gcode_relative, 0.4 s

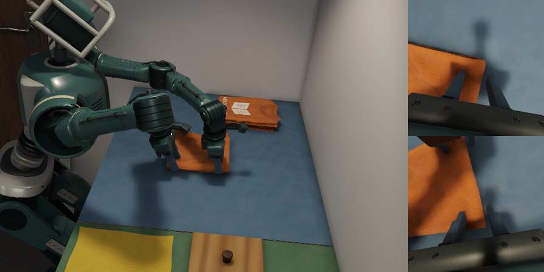R 369 -109 835, 39 8 -92, -21 -96 -17, 42. L 504 -134 836, 19 13 -97, -21 -96 -17, 42. Base. Camera 202 -1388 1708, 17 84 -51, 99 -15 8

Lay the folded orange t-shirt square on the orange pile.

T1 G91 G1 X0.0 Y0.0 Z-6.2
T2 G91 G1 X-0.4 Y-1.1 Z-7.1 A0.7 B-0.2 C0.0 S41.9
